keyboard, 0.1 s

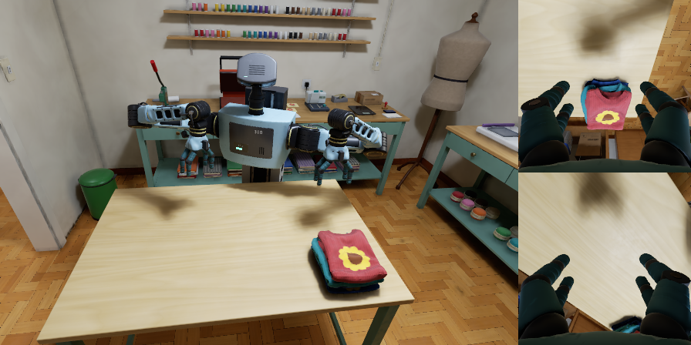R -218 557 919, -7 99 -12, 63 14 77, 94, tips 18 -55 131, 19 55 131, -19 55 131, -19 -55 131. L 288 547 851, 1 99 -12, 99 0 13, 95, tips 19 56 131, 19 -56 132, -19 -55 131, -19 55 131. Base. Camera 788, 2 53 85, 100 -4 0

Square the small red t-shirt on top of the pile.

esc
